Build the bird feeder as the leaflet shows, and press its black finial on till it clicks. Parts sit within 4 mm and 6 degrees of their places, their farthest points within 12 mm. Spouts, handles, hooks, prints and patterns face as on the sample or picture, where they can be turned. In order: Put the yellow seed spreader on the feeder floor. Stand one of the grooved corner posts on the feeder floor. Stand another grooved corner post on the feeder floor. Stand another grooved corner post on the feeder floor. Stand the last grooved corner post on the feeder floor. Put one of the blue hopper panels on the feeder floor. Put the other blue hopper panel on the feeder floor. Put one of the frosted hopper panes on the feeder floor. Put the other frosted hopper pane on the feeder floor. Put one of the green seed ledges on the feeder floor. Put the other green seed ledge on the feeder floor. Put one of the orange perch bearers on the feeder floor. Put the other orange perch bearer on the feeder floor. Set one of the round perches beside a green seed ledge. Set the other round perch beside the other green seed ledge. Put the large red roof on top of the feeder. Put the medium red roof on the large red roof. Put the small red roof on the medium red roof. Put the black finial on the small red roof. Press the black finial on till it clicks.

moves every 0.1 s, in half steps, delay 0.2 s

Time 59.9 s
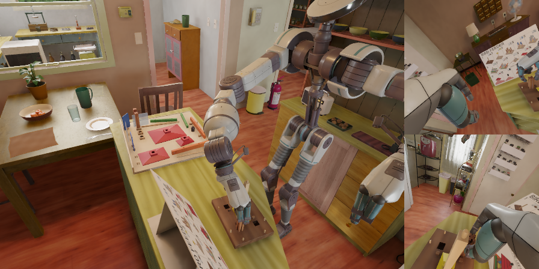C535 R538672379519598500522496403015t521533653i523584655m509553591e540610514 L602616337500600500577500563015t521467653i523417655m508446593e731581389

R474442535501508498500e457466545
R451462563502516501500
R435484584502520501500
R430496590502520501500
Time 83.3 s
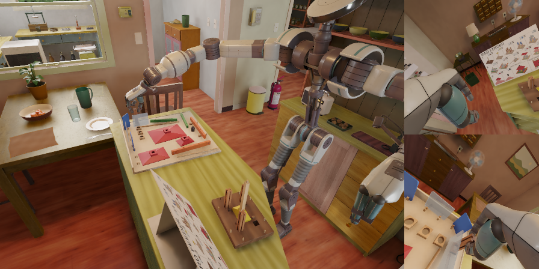C535 R399673571489598516405495468005t521538653i524574655m509554592e519595638 L602616338500600500577500563015t521467653i523417655m508446593e731581389

R500490500i504476491m500500496
R500474500t503524492m500500496
R500454500m500500496e501476506
R500436500m500500496
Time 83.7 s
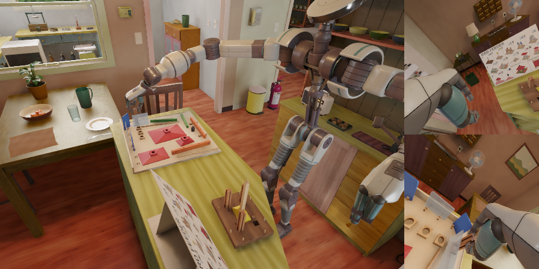C535 R398672571489598516405495468003t521540652i525574655m509554587e519594638 L602616338500600500577500563015t521467653i523417655m508446593e731581389

R500416500
R501404498m500500496
R508402489500498500500e503462510
R523412472500494500500e503462510
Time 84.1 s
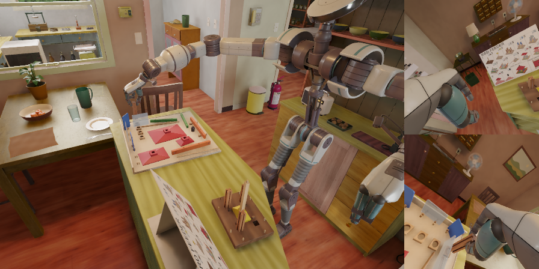C535 R399654571489598515405494468004t521540653i524573655m509554582e519587640 L602616338500600500577500563015t521467653i523417655m508446593e731581389

R543434452501488498500m500501498
R560464433501484498500
R570482420500482500500
R571490418500480500500m500501499e502492501
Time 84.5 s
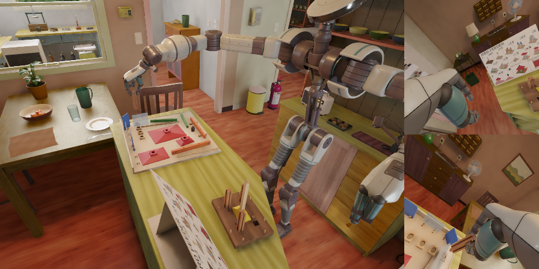C535 R405640564488598515408494462004t521540653i524573655m509554580e520582643 L602616338500600500577500563015t521467653i523417655m508446593e731581389

R571490418500480500500e498490496
R571486418500480497500e496492492
R572490419500480497500e494496488
R571484418498480499500e494494485
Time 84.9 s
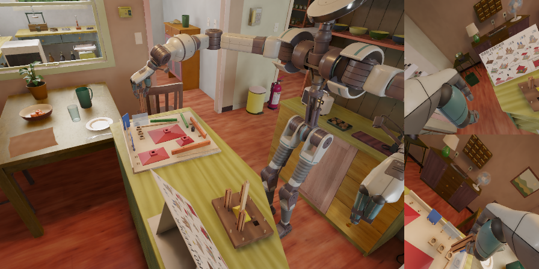C535 R422637543485598513415494447004t521540653i524573655m509555579e520580642 L602616338500600500577500563015t521467653i523417655m508446593e731581389

R572484416498480499500e492494481
R572490419500480497500e489496477
R571488421501482498500e487494473
R571486418500482500500e488492469
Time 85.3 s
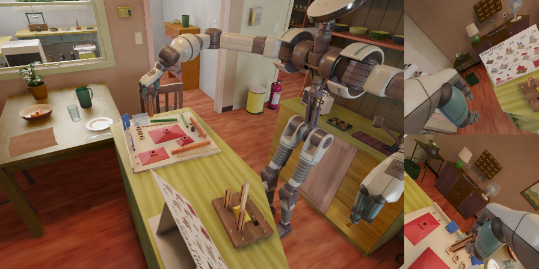C535 R438634525484598510424494435004t521540653i524573655m509555579e518579638 L602616338500600500577500563015t521467653i523417655m508446593e731581389

R572490416498480499500e488494466
R571486418498480499500e486494465
R572490419501480498500e485496459
R572488419501480498500e485494456
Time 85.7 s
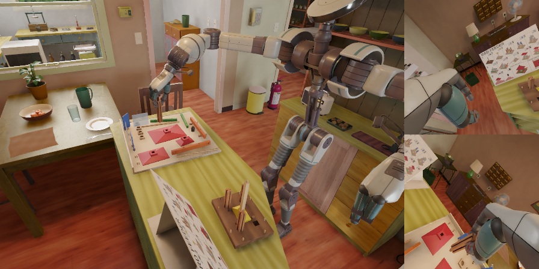C535 R451631509482598508433494426004t521540653i524573655m509555579e515578631 L602615338500600500577500563015t521467653i523417655m508446593e731581389

R570482420498480499500e486490455
R572490419498480499500e485494449
R570488420498480499500e488494446
R571484418500480500500e487492443
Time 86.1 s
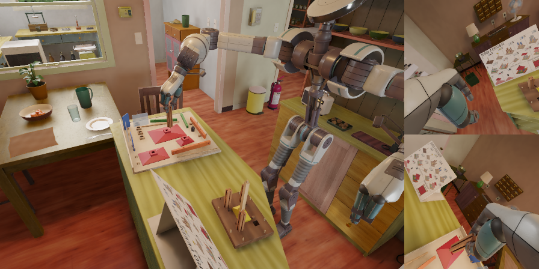C535 R466629491482598506444495417004t521540653i524573655m509555579e512576621 L602616338500600500577500563015t521467653i523417655m508446593e731581389

R572488419500480500500e488494439
R572492419500480497500e489496437
R570484420498482499500e492490434
R570488420500482500500e493492432
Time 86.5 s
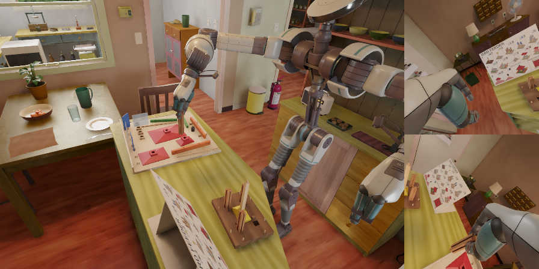C535 R484626471481598503459495409004t521540653i524573655m509555579e510574608 L602616338500600500577500563015t521467653i523417655m508446593e731581389

R572488419500480500500e495494429
R571484418498480499500e498492429
R572486419498480499500e499494427
R572490419498480499500e502496424
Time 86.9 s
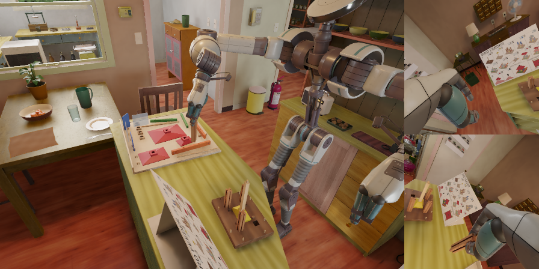C535 R497623455481598501471495404004t521540653i524573655m509555579e508572592 L602616338500600500577500563015t521467653i523417655m508446593e731581389

R570486420500480500500e506494422
R570484420500480500500e510492420
R571488418498480499500e510496420
R572488419497480500500t504524492e512496420
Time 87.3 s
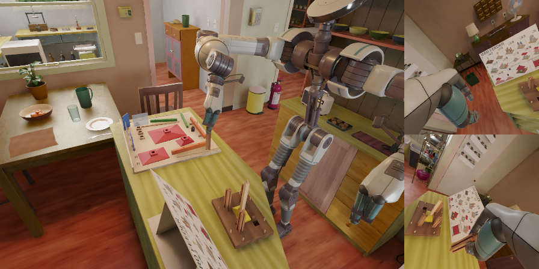C535 R512620437482598498486495401004t521540653i524573655m509555579e510571575 L602615338500600500577500563015t521467653i523417655m508446593e731581389

R570488420499482502500e518498419
R571484418500482500500e524496418
R572488419498480499500e526498417
R572490419498480499500e528500419
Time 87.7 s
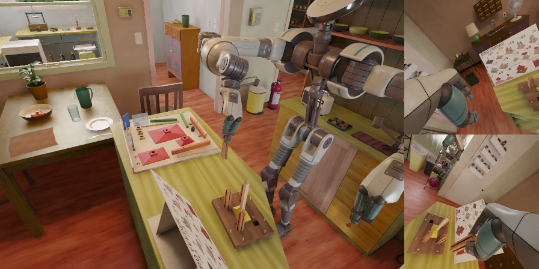C535 R530617417482598495502495400004t521540653i524573655m509555579e514570556 L602615338500600500577500563015t521467653i523417655m508446593e731581389

R570486420497480500500e532500417
R570486420499480502500e536502417
R570498422500480500500e539506417
R569514424498482499500e541516421
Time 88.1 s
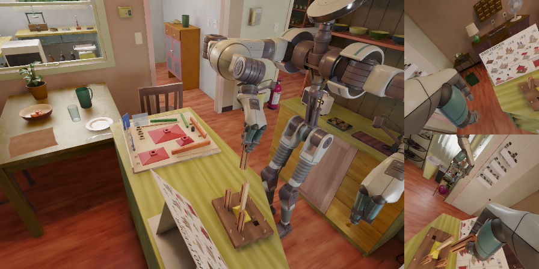C535 R543615401483598492515495401004t521540653i524573655m509555579e521570538 L602616338500600500577500563015t521467653i523417655m508446593e731581389

R551544441498486499500e531532441
R527576467e514544471
R507604490497498500500e500558493
R499610502e498560503
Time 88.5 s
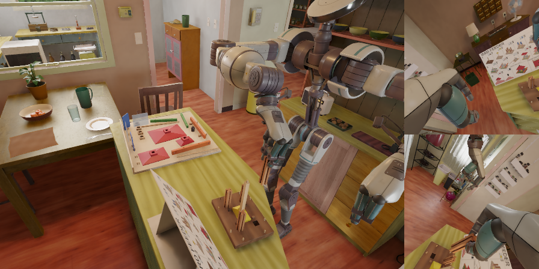C535 R556624386485598491527496404004t521540653i524573655m509555579e527576525 L602616337500600500577500563015t521467653i523417655m508446593e731581389

R498606503e499558504
R500608503e502560501
R502610501e503560500
R500600500e506554499
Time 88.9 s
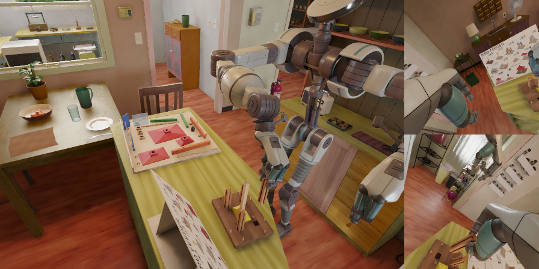C535 R556648386484598490527495404004t521540653i524573655m509555579e527589525 L602616338500600500577500563015t521467653i523417655m508446593e731581389

R500582500
R499558502
R499534502
hold
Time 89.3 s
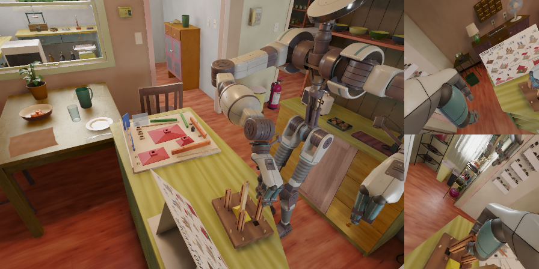C535 R556665386484598490527495404004t521540653i524573655m509555579e529599525 L602616337500600500577500563015t521467653i523417655m508446593e731581389

hold
hold
hold
Rt505524492m499496500
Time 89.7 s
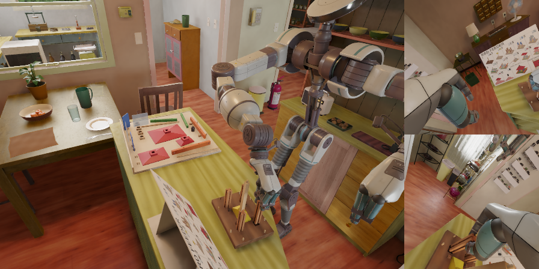C535 R556667386484598490527495404004t521540653i524573655m509555579e529600525 L602616338500600500577500563015t521467653i523417655m508446593e731581389

hold
R500500500m499496501
Rm499498501
hold
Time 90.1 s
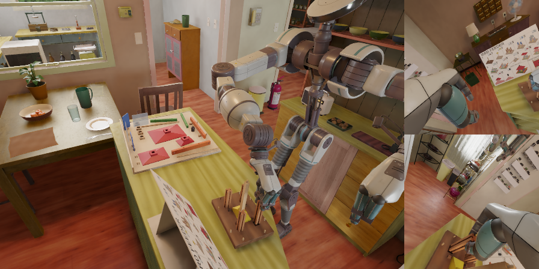C535 R556668386484598490527495404003t522539653i524573655m508551579e529600525 L602616338500600500577500563015t521467653i523417655m508446593e731581389

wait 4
R500502500502498501500
R501504498502496501500
R501506498502496501500
R500510497e504514498
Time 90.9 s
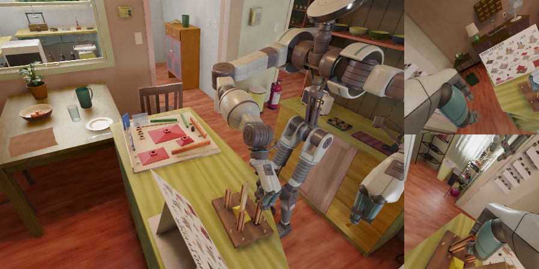C535 R556668386484598490529495404002t522539653i524573655m507550580e529600524 L602616338500600500577500563015t521467653i523417655m508446593e731581389

R498510499501498498500e506522499
R500512500501498498500e504524501
R500510500e504520501
R502510501e502518501
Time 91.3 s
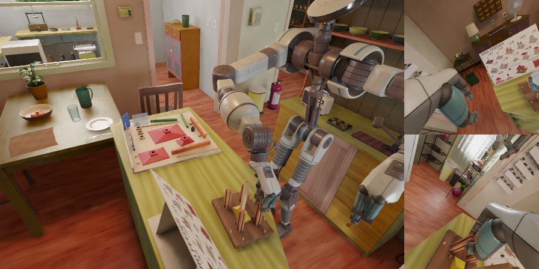C535 R556670386484598491531496405002t522539653i524573655m507550580e530604524 L602616338500600500577500563015t521467653i523417655m508446593e731581389

R500506500e502510501
hold
hold
hold
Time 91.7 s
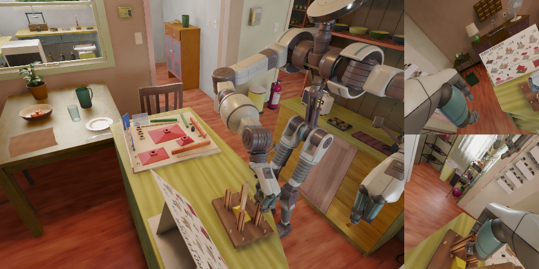C535 R556671386484598491531496405002t522539653i524573655m507550580e531606524 L602616338500600500577500563015t521467653i523417655m508446593e731581389

R500510500
R500516500
R500524500
R500528500
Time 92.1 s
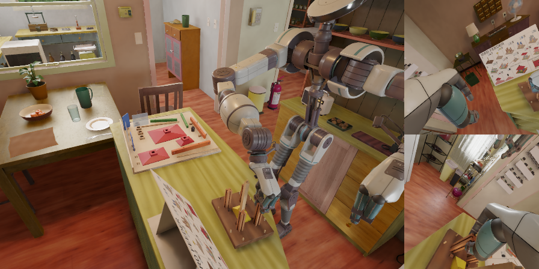C535 R556672386484598491531496405002t522539653i524573655m507550580e531606524 L602616338500600500577500563015t521467653i523417655m508446593e731581389

R500532500
R498530499
hold
hold
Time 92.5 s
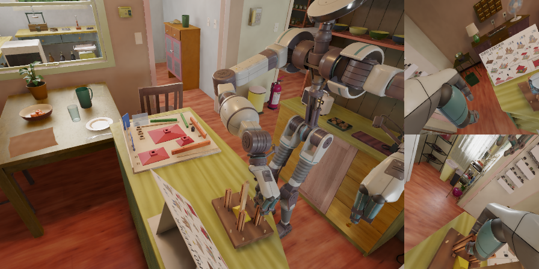C535 R556675386484598491531496405002t521540653i524573655m507550580e531608524 L602616338500600500577500563015t521467653i523417655m508446593e731581389

R498512499
R498504499
R498504499
hold
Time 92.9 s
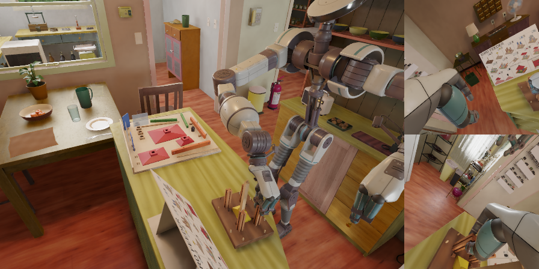C535 R556674386485598491531496405002t522540653i524573655m507550580e531608524 L602616338500600500577500563015t521467653i523417655m508446593e731581389

hold
hold
Rt503518495i503482494
Rt501506498i501494498
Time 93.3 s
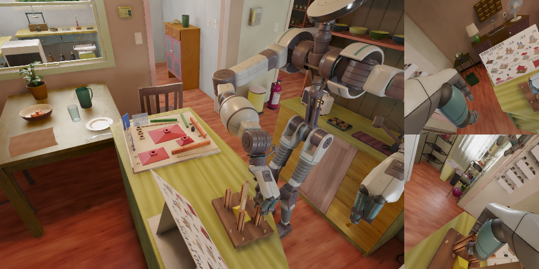C535 R556674386484598491531496405004t521538653i524574655m507550580e531608524 L602616338500600500577500563015t521467653i523417655m508446593e731581389

Rt500499500i500501500
hold
Rt500499500
Ri500501500
Rt500497500i499503500
Rt500497500i499504500
Rt501497500
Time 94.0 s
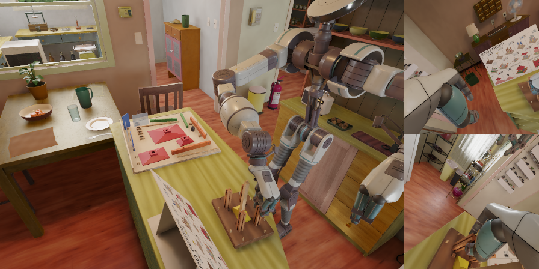C535 R556675386484598491531496405006t521537653i524576655m507550580e531608524 L602616338500600500577500563015t521467653i523417655m508446593e731581389

Rt501499500i500503500m501500503
Rt500501500m501502507
Rm501501507
R500498500m500504508
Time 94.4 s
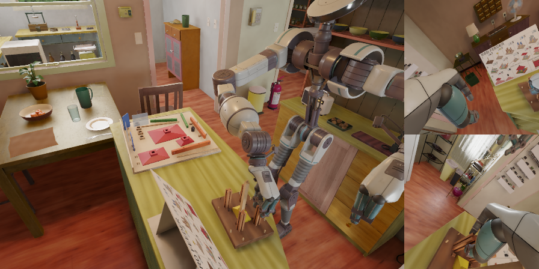C535 R556675386484598491531496405011t522534653i523581655m508551583e531608524 L602616338500600500577500563015t521467653i523417655m508446593e731581389

R500482500m500502505
R500462500m500502505
R500442500e490464500
R500430503m500501502e490456500
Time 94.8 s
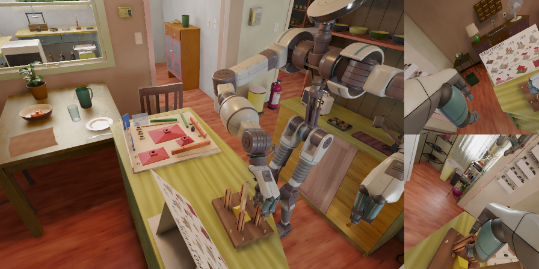C535 R556671386484598491531496405012t521535653i523581655m508554591e531606524 L602616337500600500577500563015t521467653i523417655m508446593e731581389

R496412505500502500500e486450505
R488400509500504500500e486444509
R474404521502508501500e480442520
R457408531500512503500e475442531
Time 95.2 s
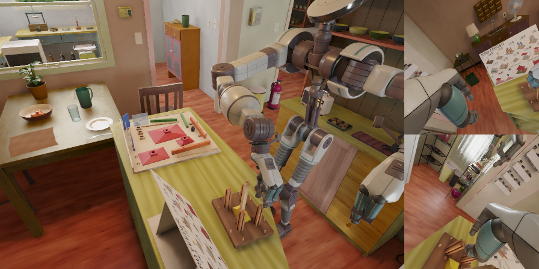C535 R555652387484598491529496404012t521535653i523581655m508554592e528596525 L602616338500600500577500563015t521467653i523417655m508446593e731581389

R444430545502518504500
R430450558501522506500
R421472563501524506500
R417492565501526506500e469480565
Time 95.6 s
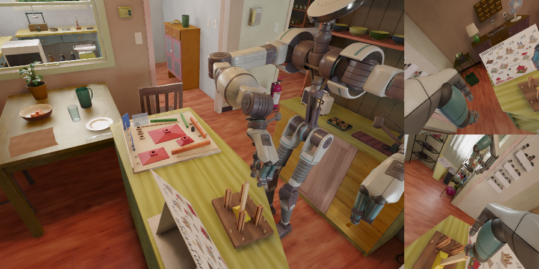C535 R546637394480598493519497402012t521535653i523581655m508554593e521585535 L602616338500600500577500563015t521467653i523417655m508446593e731581389

R417508565502528507500e473486563
R418514564501526508500e475492561
R419520565501526508500e477500561
R418520566502526507500e481502558
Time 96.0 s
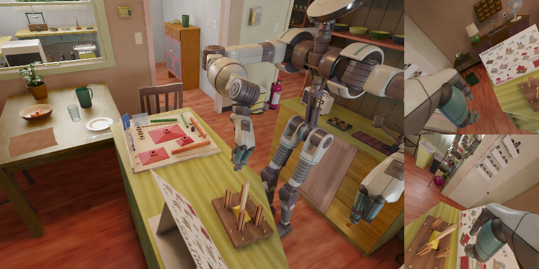C535 R525636411474597498497497400012t521535653i523581655m508554593e515582549 L602616338500600500577500563015t521467653i523417655m508446593e731581389

R417518565502526507500e484500555
R418522566501526508500e485504554
R419522565501526508500e486506552
R418516564501526508500e490502550
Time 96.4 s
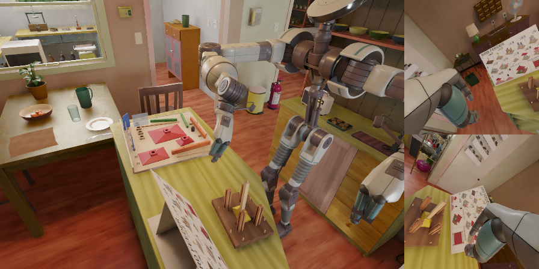C535 R510640424470595503480497402012t521535653i523581655m508554593e511583562 L602616338500600500577500563015t521467653i523417655m508446593e731581389

R418520564502526507500e493504547
R417522565502526507500e492508544
R417522565500526507500e493508542
R418520564500526507500e495508541
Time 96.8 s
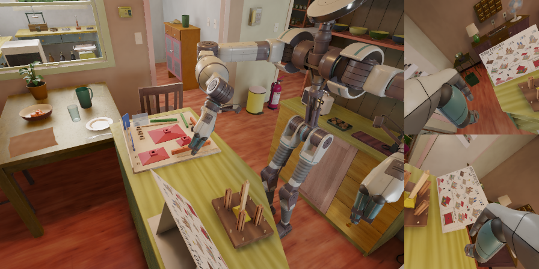C535 R492644439466594510462496408012t521535653i523581655m508554593e509585572 L602616338500600500577500563015t521467653i523417655m508446593e731581389

R417518565501526508500e498506536
R418522566502528507500e498510533
R418520564501528508500e497508530
R418522564501526508500e497510528
